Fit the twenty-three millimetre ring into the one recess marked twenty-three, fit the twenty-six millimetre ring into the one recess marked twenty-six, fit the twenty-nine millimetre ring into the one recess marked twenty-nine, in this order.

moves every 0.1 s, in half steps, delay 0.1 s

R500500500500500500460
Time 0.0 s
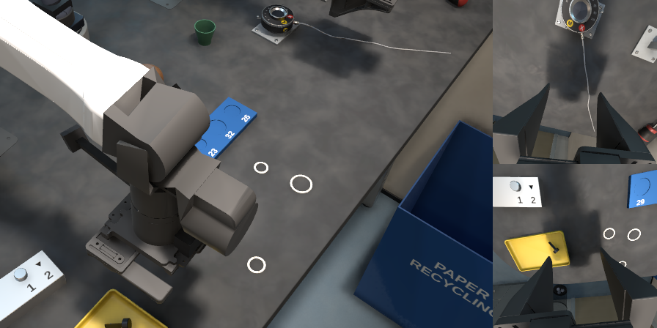C552 R477657338498600502552500585075 L555659464498600500553501585075

R505500505500498500500
R510500512500494498500
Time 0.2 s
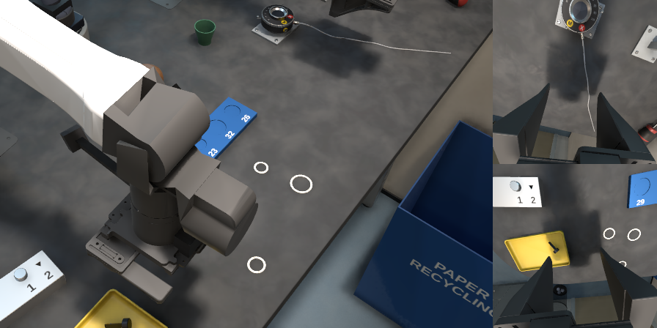C552 R478657338498600502552500585053 L555659464498600500553501585075

R523500524499488496500
R537502542497480494500
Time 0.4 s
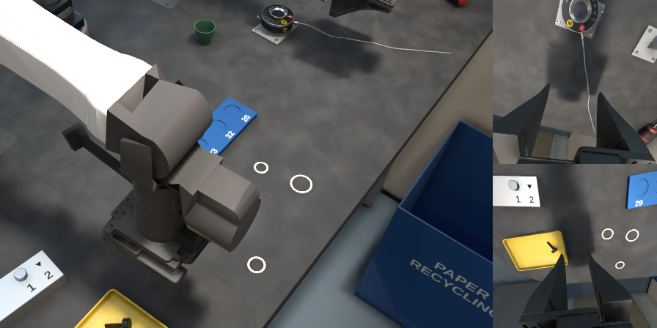C552 R479657340499600502549499587035 L555659464498600500553501585075

R552502559497472493500
R565506571497468493500
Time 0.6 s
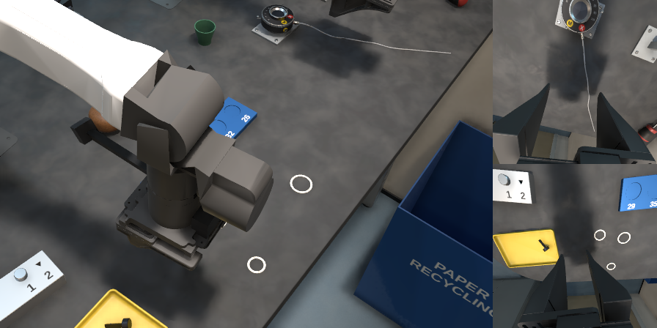C552 R486657347502600500538499592035 L555659464498600500553501585075

R570510576498468492500
R572516580498470492500
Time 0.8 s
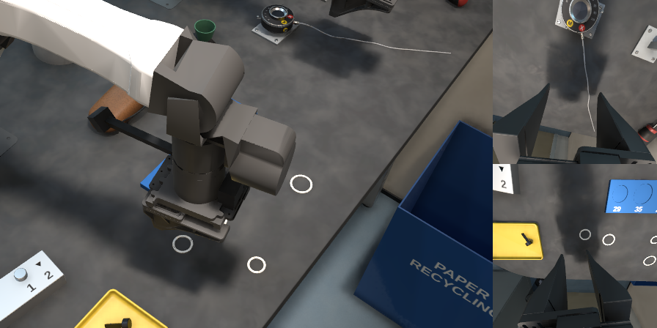C552 R491658353504600500531499595035 L555659464498600500553501585075

R572520580497472493500
R573520582497472493500
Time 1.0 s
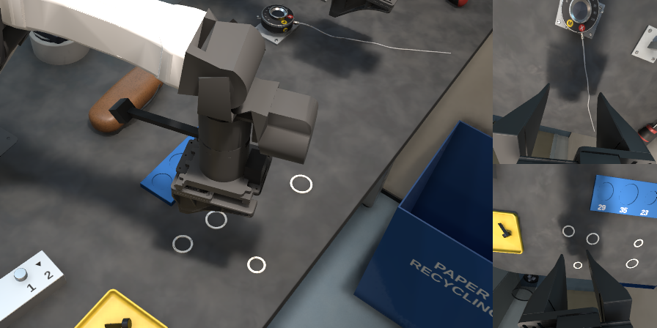C552 R501660362507600499519500598035 L555659464498600500553501585075

R572522580497472494500
R572526578499474494500
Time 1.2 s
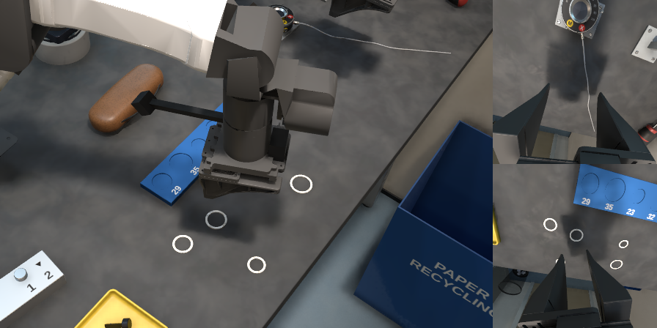C552 R508662370510599499510500599035 L555659464498600500553501585075

R570534576499476494500
R561538574497476496500
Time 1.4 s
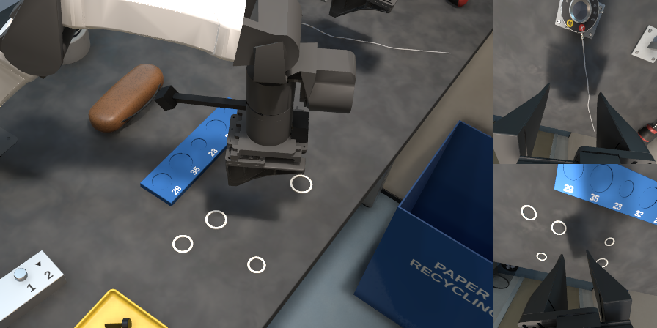C552 R513665375512599500504500600035 L555659464498600500553501585075

R554542567497478496500
R541542555498484498500
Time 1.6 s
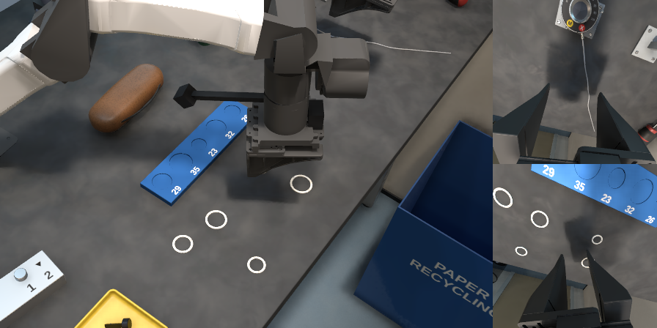C552 R519668382514599499497501600035 L555659464498600500553501585075

R526540542498488498500
R517536527498490498500
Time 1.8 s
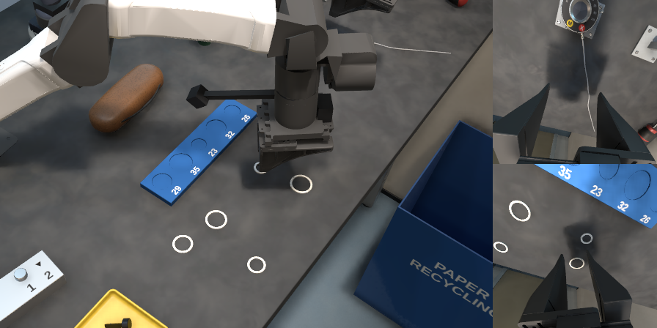C552 R523673387515599499492502600035 L555659464498600500553501585075

R509528515
R505520505
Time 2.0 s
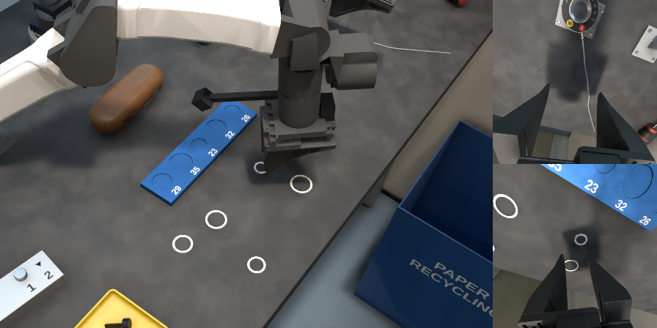C552 R524675388516599499491502600035 L555659464498600500553501585075

R500516502500498502500
hold
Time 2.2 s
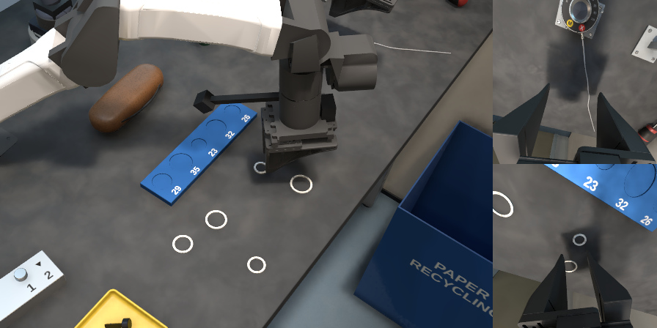C552 R524676388516599500490502599035 L555659464498600500553501585075

hold
hold
R494512503
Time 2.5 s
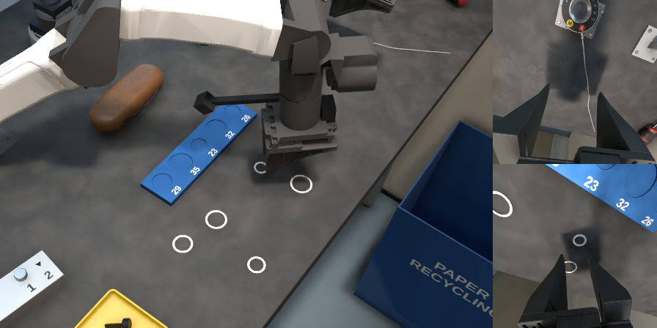C552 R524675388516599500490502599035 L555659464498600500553501585075

R491518508
R490520510502500502500
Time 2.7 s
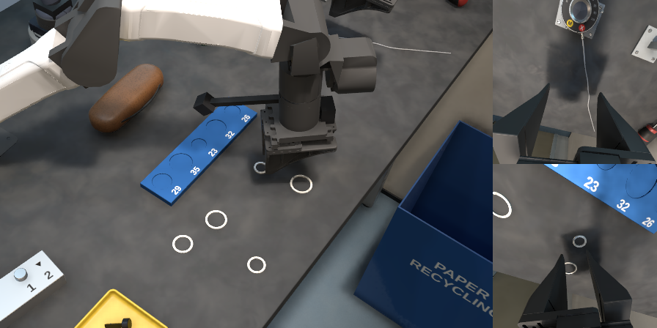C552 R523678389514599500490502599035 L555659464498600500553501585075

R494514511
R498508511501500496500
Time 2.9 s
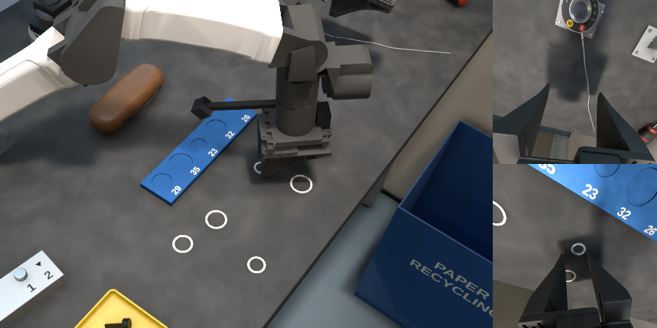C552 R522680390514599500490501599035 L555659464498600500553501585075

R500506510
R500504508
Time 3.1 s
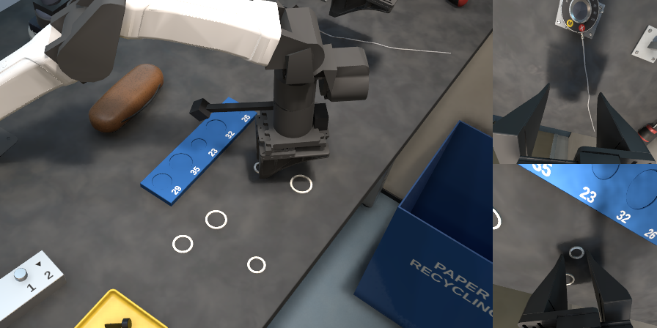C552 R522681391515599500490501599035 L555659464498600500553501585075

R501506504502500498500
R500506500
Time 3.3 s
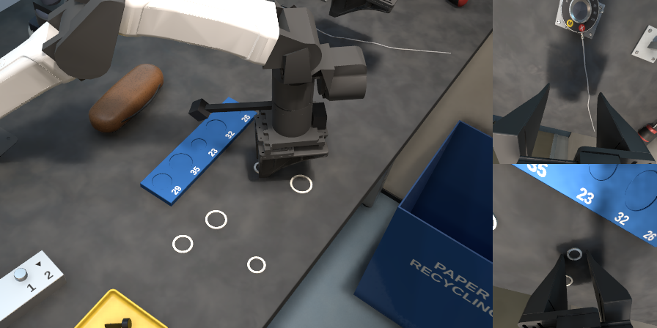C552 R522682391515599501490501600035 L555659464498600500553501585075

R499508504
R499508504
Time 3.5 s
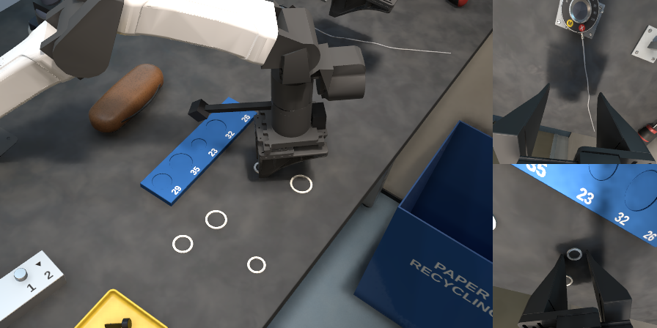C552 R522682391516599501490501599035 L555659464498600500553501585075

hold
hold
R500508502500500500486
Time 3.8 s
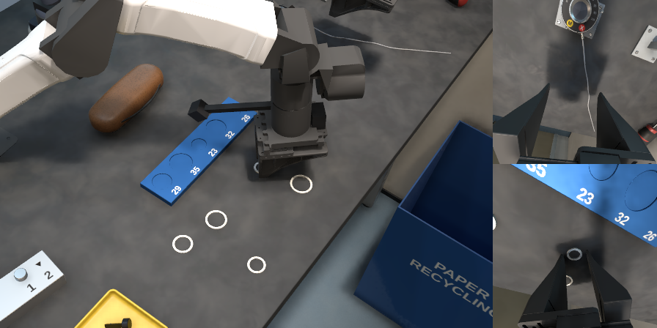C552 R522682391516599501490501599035 L555659464498600500553501585075

hold
hold
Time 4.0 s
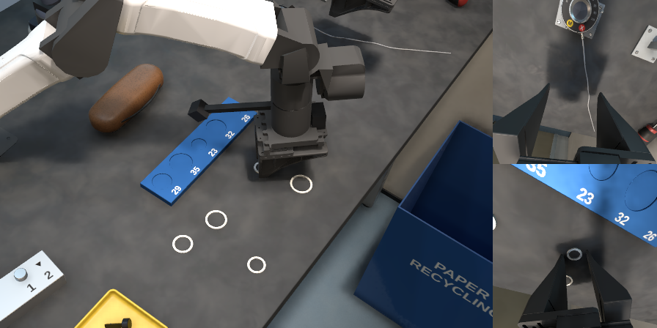C552 R522682391516599501490501599022 L555659464498600500553501585075

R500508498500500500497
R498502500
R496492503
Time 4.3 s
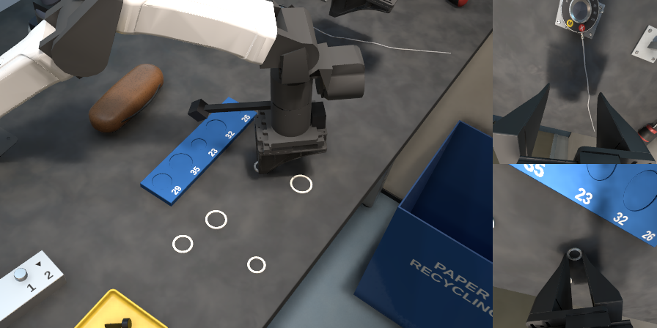C552 R522682391516599501490500599022 L555659464498600500553501585075

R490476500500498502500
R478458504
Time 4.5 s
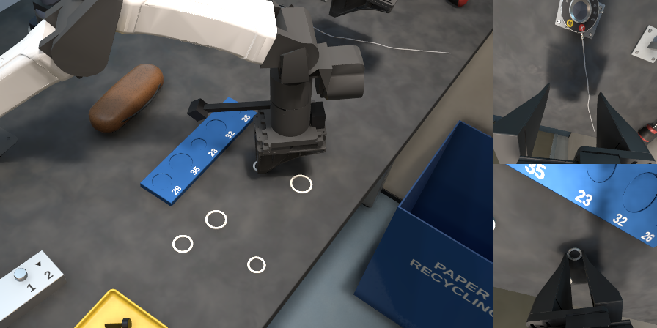C552 R520680391514599502489500599022 L555659464498600500553501585075

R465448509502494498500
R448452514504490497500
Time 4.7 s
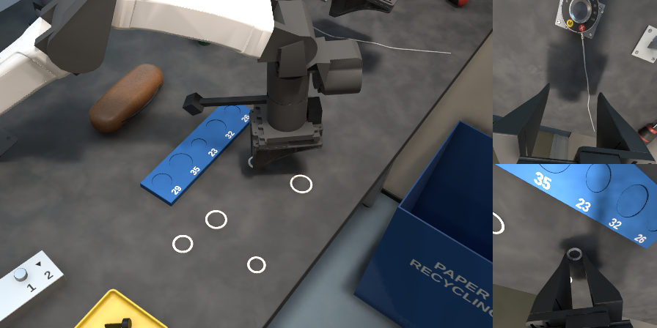C552 R518676392514599502488500599023 L555659464498600500553501585075

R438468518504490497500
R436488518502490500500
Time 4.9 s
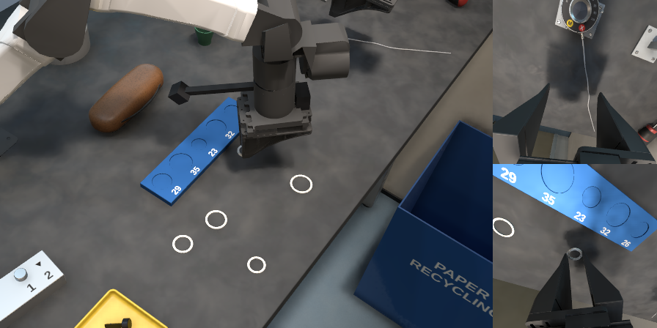C552 R512673394515599504484499599023 L555659464498600500553501585075

R442502517502492500500
R450510516502492500500
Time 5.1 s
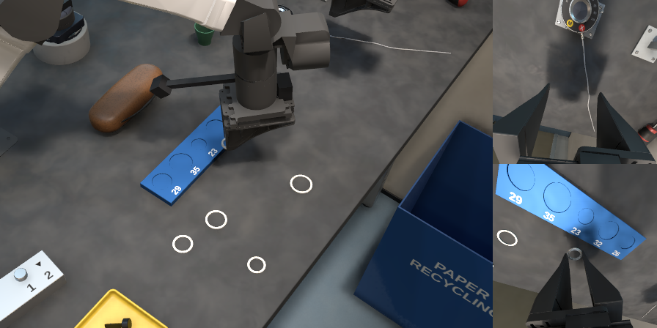C552 R506673396515599505482498598022 L555659464498600500553501585075

R460514514
R472514512502496500500
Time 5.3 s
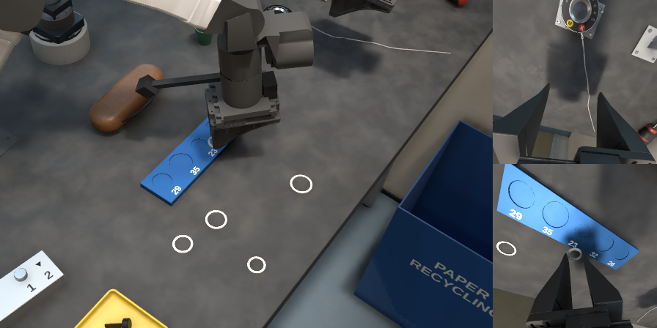C552 R501675397514599505479498598022 L555659464498600500553501585075

R481512510
R489508506502498498500
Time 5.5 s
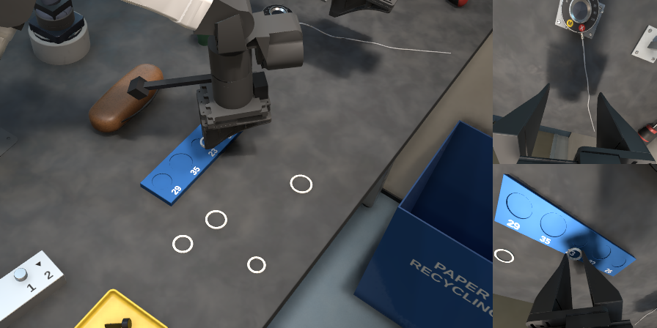C552 R499676398514599506479497598022 L555659464498600500553501585075

R495506505
hold
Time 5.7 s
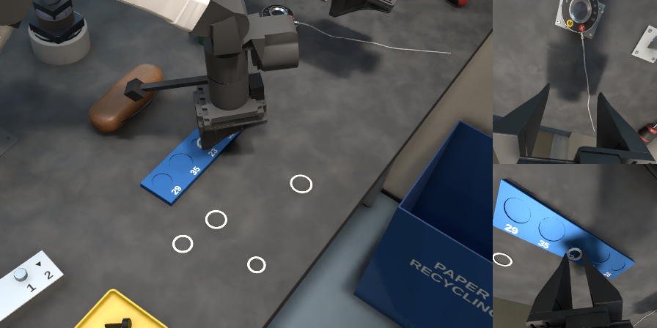C552 R499677398515599506479497598022 L555659464498600500553501585075

hold
R498498502
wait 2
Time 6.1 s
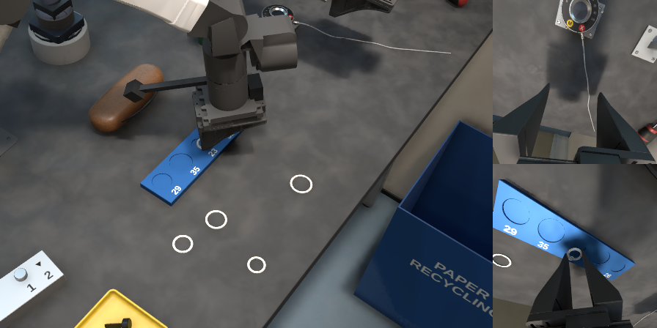C552 R499677398515599506479497598022 L555659464498600500553501585075

hold
R495502505
R491506506500498500500
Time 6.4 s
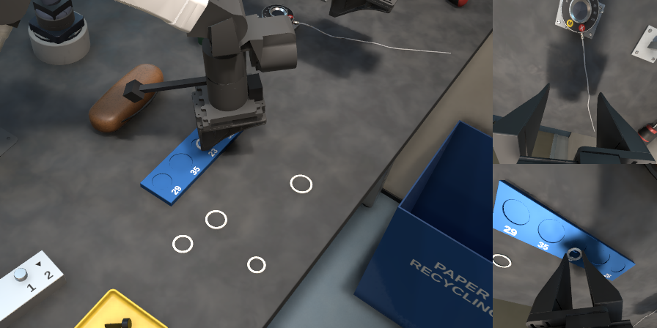C552 R498678398515599506478497598022 L555659464498600500553501585075

R491508506
R495504505
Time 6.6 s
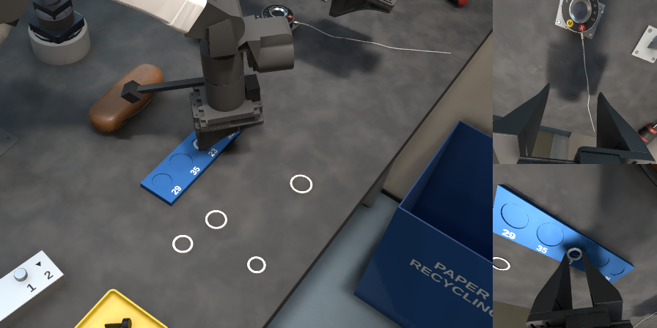C552 R498679399514599506478497597022 L555659464498600500553501585075

R495502505
R496502503
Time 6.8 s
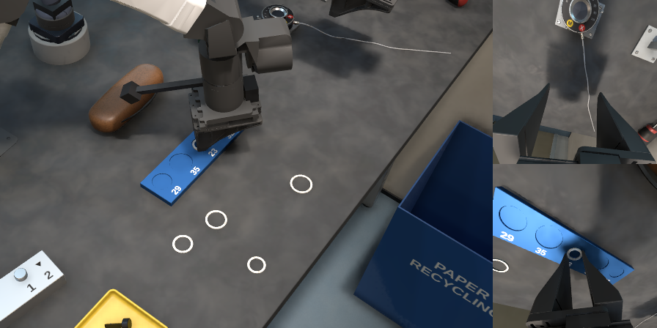C552 R497679399514599506478497597022 L555659464498600500553501585075

hold
hold
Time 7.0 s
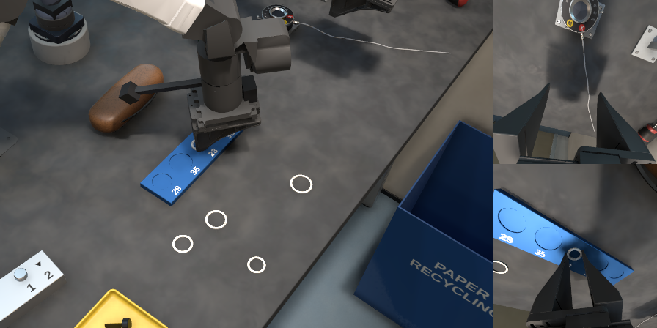C552 R497679399514599506478497597022 L555659464498600500553501585075

hold
R500498502502500498504
hold
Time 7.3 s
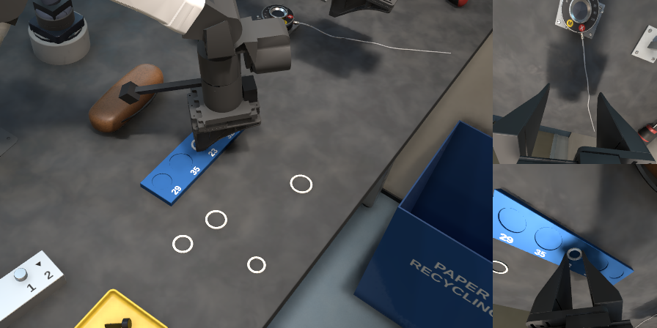C552 R497679399515599507478497597026 L555659464498600500553501585075

R499500504500500500500
R499500506
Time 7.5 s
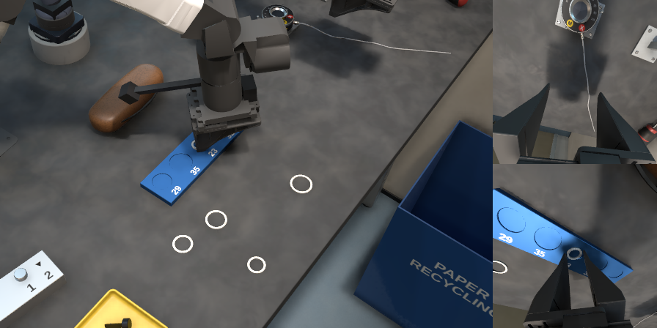C552 R497679399515599507478497597026 L555659464498600500553501585075

R500500508
R500500510
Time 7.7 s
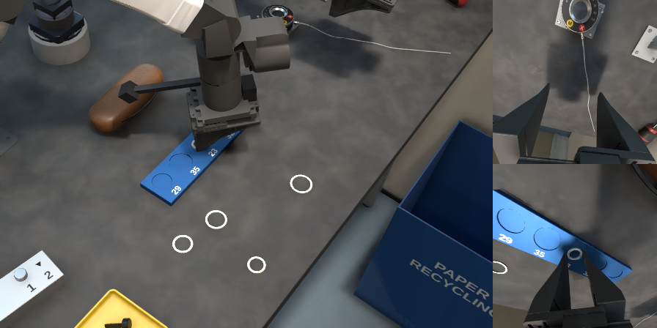C552 R497679400514599506478497597026 L555659464498600500553501585075

R500500508
hold
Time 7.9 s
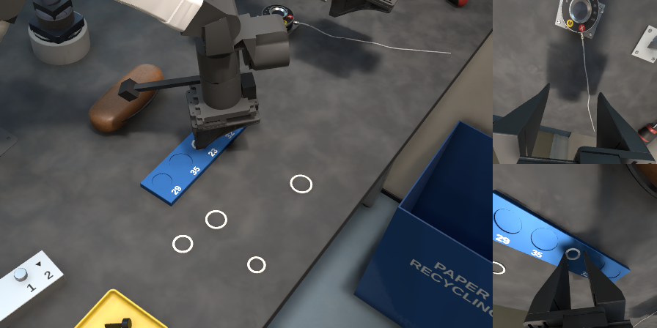C552 R496679401514599507478497597026 L555659464498600500553501585075

R500502502500500500507
hold
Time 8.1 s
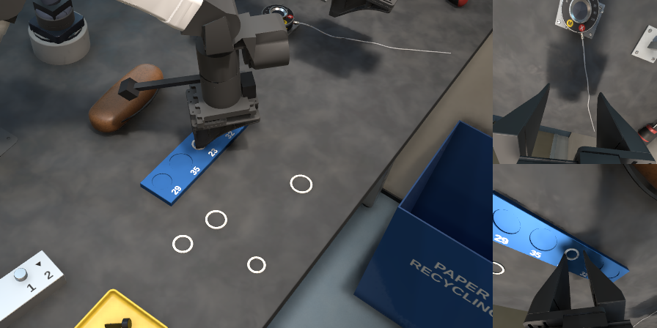C552 R496679401514599507478497597030 L555659464498600500553501585075

hold
hold
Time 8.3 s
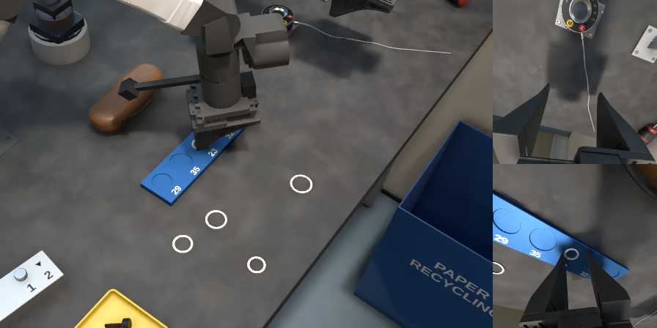C552 R497679401514599507478497597033 L555659464498600500553501585075

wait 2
R503492495500502500505
R507484484498504500500
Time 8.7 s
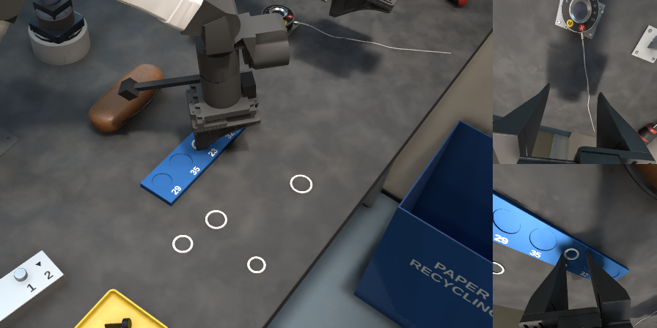C552 R497679400514599507478497598038 L555659464498600500553501585075

R518478468498508500500
R531480447500514498500
